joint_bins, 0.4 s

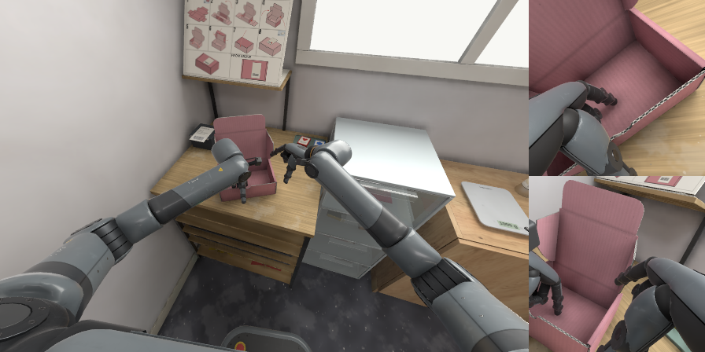R joints 35 27 -38 95 45 -49 27, 639 21 885, 1 45 -89, 88 42 23, 71, tips 17 -13 122, 29 104 124, 6 44 75, -13 40 67. L joints 34 38 -43 96 40 -84 64, 579 153 787, -34 -18 -92, -89 -24 38, 75, tips 17 14 122, 30 -112 121, 6 -43 75, -13 -40 67. Torso joints 622. Base. Camera 124 10 1377, 68 9 -73, 13 -99 0

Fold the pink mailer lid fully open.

158 136 140 122 149 99 127 188 128 128 128 128 128 128 128 128 128 128 128 128 100 142 111 162 61 160 161 203 128 128 128 128 131 130 128 128 128 128 128 128 128 128 128 128
